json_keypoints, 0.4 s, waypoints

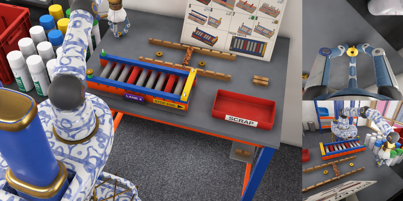R 685 136 16, -1 0 -100, 98 20 -1, 24, tips 0 -20 146, 16 10 146, -18 10 146. Base. Camera -529 -518 1077, 61 25 -75, 36 -93 -1
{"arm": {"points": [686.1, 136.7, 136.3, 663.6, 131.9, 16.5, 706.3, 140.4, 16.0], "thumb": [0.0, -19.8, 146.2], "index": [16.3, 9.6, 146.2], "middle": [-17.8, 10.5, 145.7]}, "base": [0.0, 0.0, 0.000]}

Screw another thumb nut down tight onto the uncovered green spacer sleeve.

{"arm": {"points": [667.1, 129.6, 166.3, 654.0, 121.4, 46.4, 678.6, 136.4, 46.1], "thumb": [0.0, -11.6, 142.7], "index": [5.4, 2.3, 140.8], "middle": [-7.1, 4.1, 140.6]}, "base": [0.5, 0.1, 0.000]}
